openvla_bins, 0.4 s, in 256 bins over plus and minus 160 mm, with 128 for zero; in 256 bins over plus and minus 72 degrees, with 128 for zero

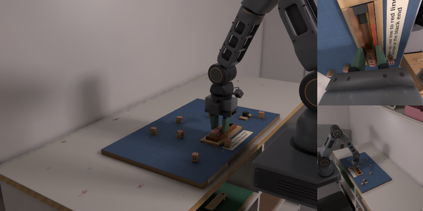R 210 70 1240, 2 94 34, 81 18 -56, 30. Base. Camera 546, -3 -94 -33

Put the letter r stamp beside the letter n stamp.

128 115 117 128 113 123 81 128 128 128
